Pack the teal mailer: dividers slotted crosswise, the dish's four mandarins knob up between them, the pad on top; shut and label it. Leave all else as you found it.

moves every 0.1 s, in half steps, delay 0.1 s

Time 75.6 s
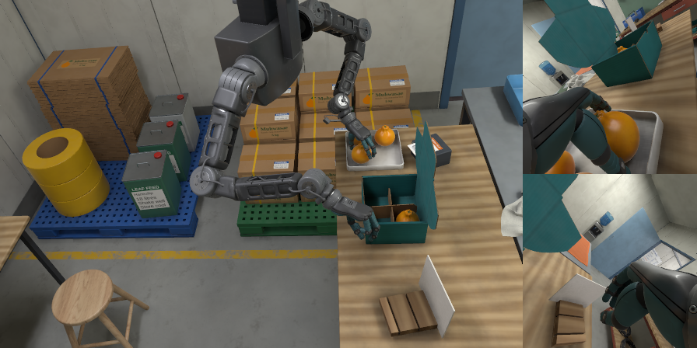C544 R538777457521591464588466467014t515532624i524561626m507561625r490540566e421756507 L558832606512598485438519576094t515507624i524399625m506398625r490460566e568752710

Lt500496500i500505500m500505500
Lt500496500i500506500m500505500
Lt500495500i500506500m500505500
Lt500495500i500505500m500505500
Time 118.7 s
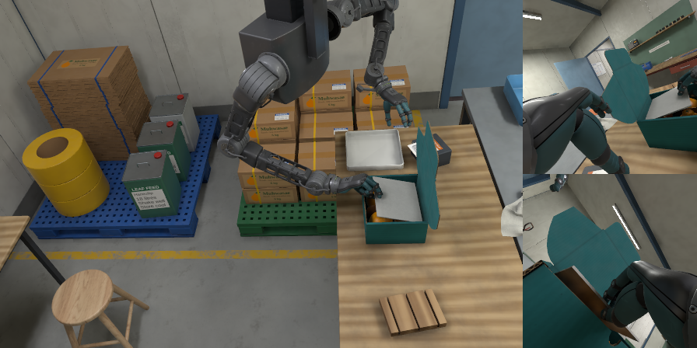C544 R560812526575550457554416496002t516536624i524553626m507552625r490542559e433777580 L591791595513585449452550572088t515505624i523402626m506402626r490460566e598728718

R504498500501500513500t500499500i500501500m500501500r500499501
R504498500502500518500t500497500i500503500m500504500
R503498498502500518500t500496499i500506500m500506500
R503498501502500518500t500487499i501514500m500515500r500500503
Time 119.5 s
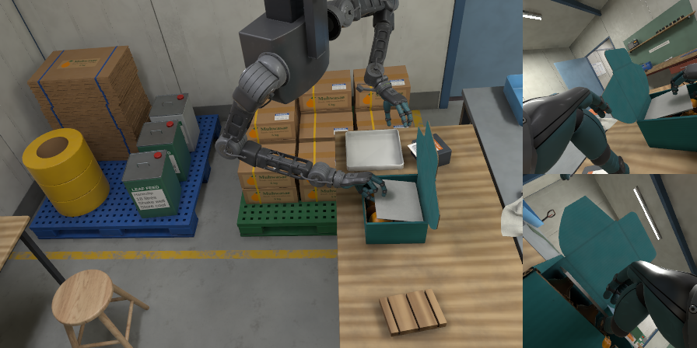C544 R561812526561567458572431495031t515522624i524568625m507568625r490540564e431776577 L591791595513585449452550572088t515505624i523402626m506402626r490460566e598728718

R500502500502500525500t500501500
R500502500503500527500
R498500501503500527500
R493494500501500521500
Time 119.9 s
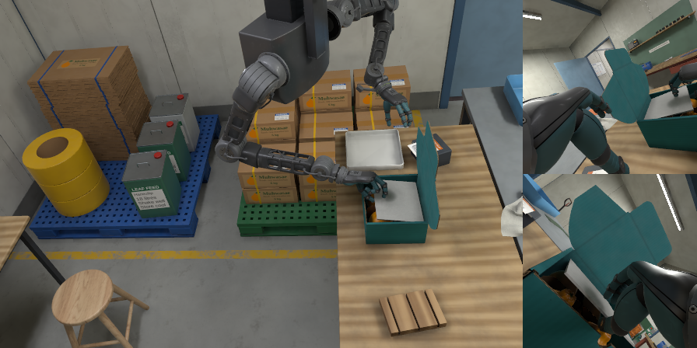C544 R560813526547578459584446494031t515523624i524568626m507568625r490540566e431777574 L591791595513585449452550572088t515505624i523402626m506402626r490460566e598728718

R487484501500500512500
R482454502t500502500
R487420501501498497500
R502400496506496494500t500502500
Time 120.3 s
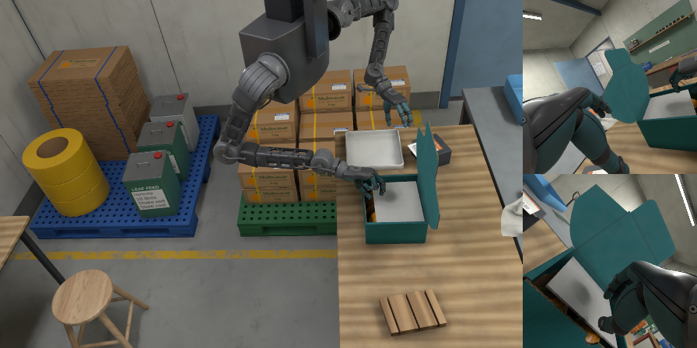C544 R557807527542581459588452494030t515524624i524568626m507568625r490540566e430776571 L591791595513585449452550572088t515505624i523402626m506402626r490460566e598728718

R522398493512494497500
R540396492514494500500
R549398491515492502500
R550402490518490503500
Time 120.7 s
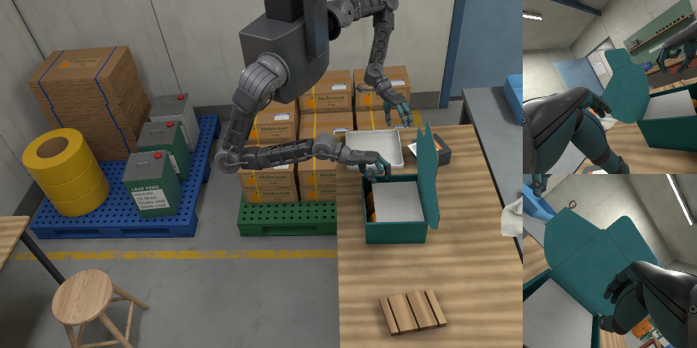C544 R562786525544584467587451493028t515525624i524568626m507568625r490540566e431778559 L591791595513585449452550572088t515505624i523402626m506402626r490460566e598728718

R551404487520490502500e595522421
R553406486522490501500e604514429
R555412489523490502500e609506433
R554416487523488502500e613494436
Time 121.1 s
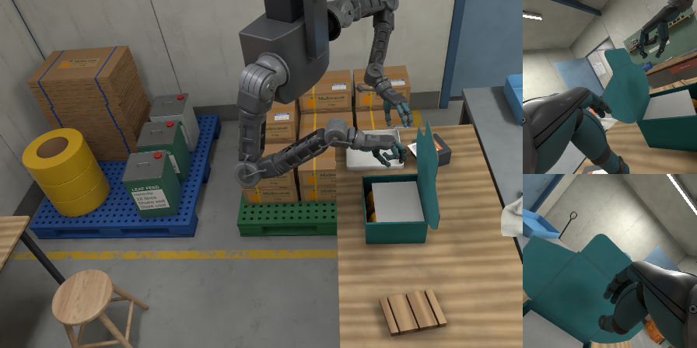C544 R573767524545588483588454493028t515525624i524568626m507568625r490540566e450782543 L591791595513585449452550572088t515505624i523402626m506402626r490460566e598728718

R555418486523488502500
R558416487523488502500
R562416487524488504500
R572418483528488503500
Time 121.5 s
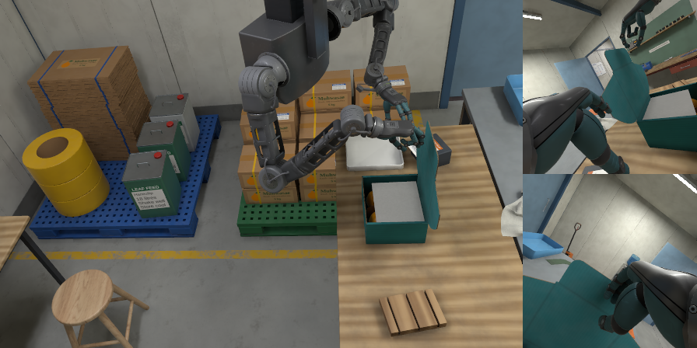C544 R584750521543590501590457493028t515525624i524568626m507568625r490540566e473779530 L591791595513585449452550572088t515505624i523402626m506402626r490460566e598728718

R574424482527486502500
R550450490519490500500
R518480495507496500500
hold
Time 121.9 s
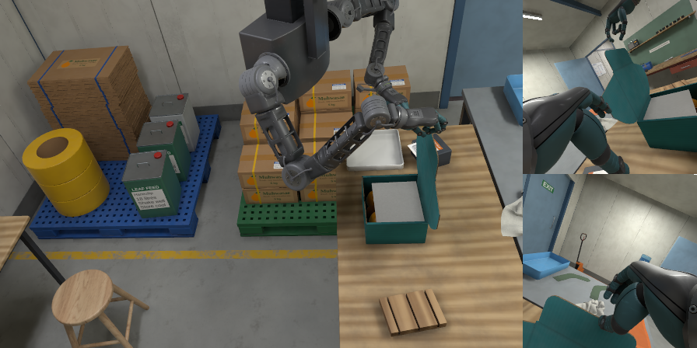C544 R596737519541589518591459494028t515525624i524568626m507568625r490540566e494771522 L591791595513585449452550572088t515505624i523402626m506402626r490460566e598728718

hold
R509526504500504507500
R518550505500504514500
R514560508500504512500
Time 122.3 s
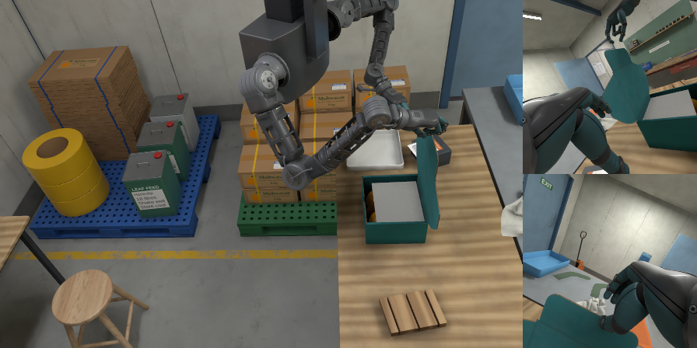C544 R597741520538591518592462493028t515525624i524568626m507568625r490540566e494771522 L591791595513585449452550572088t515505624i523402626m506402626r490460566e598728718

R506550501500502504500e486516519
R500532500
hold
R500500500
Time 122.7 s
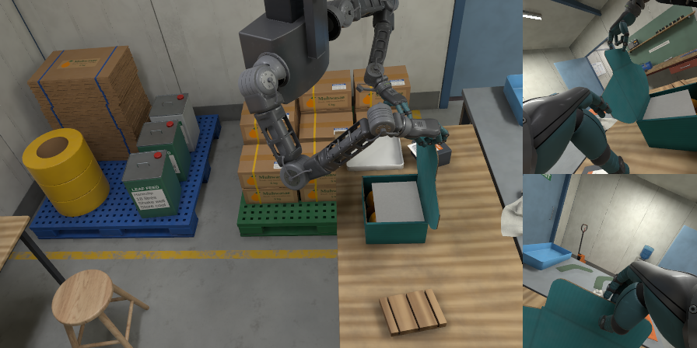C544 R598750520535592518594466491028t515525624i524568626m507568625r490540566e492773525 L591791595513585449452550572088t515505624i523402626m506402626r490460566e598728718

hold
Rt500504500i500494499m499495500
hold
Rt500504500i500494500m500495500
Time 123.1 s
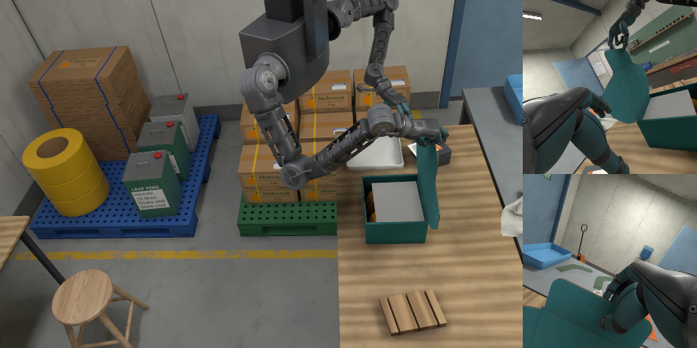C544 R598750520535592518594466492023t515527624i524565625m506565625r490540566e492773525 L591791595513585449452550572088t515505624i523402626m506402626r490460566e598728718

Rt500504500i500496500m500495500
Ri500496500m500495500
Rt500504500i500495500m500495500
Rt500504500i500496500m500495500
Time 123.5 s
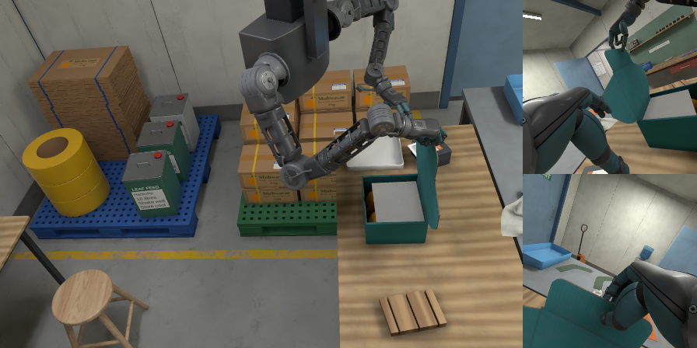C544 R598750520535592518594466492013t515532624i524560625m506559625r490540566e492773525 L591791595513585449452550572088t515505624i523402626m506402626r490460566e598728718

Rt500504500i500495500m500495500
Rt500504500i500495500m500495500
Rt499504500i500495500m500495500
Rt499504500i500496500
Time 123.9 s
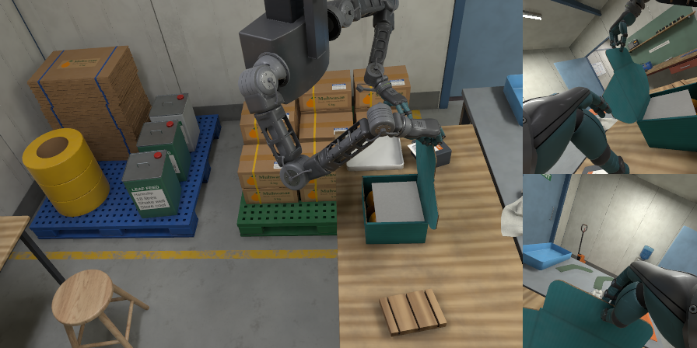C544 R598750520535592518594466492002t516536624i524554626m506553626r490540566e492773525 L591791595513585449452550572088t515505624i523402626m506402626r490460566e598728718

Rt500503499i499498499m500499499
Rt501508497i498496498m500497498r500500498
Rt501513495i498494497m499494496r500500497
Rt501513495i499493497r500500497
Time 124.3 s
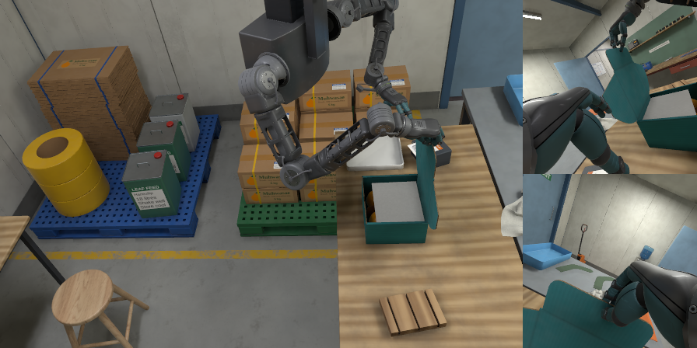C544 R598750520535592518594466492000t515538624i523553626m506552625r490540564e492773525 L591791595513585449452550572088t515505624i523402626m506402626r490460566e598728718

Rt501513495i499492497m499493496r500500497
Rm500493497r500500497
Rr500500497
Rm500494497r500501497
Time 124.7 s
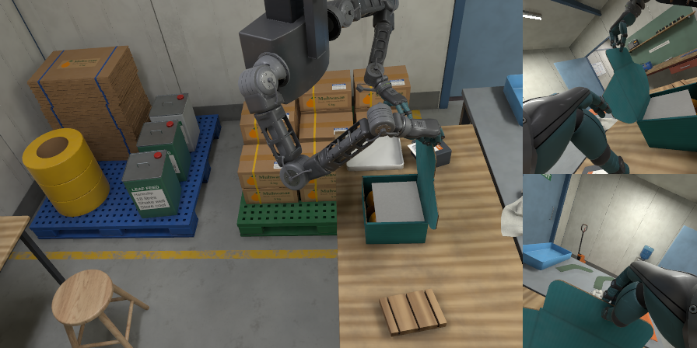C544 R598750520535592518594466492000t515538624i524552625m506551625r490540560e492773525 L591791595513585449452550572088t515505624i523402626m506402626r490460566e598728718

R497500499501500497500
R479502501500500488500
R460506504498500478500r500501498
R448510504497500469500
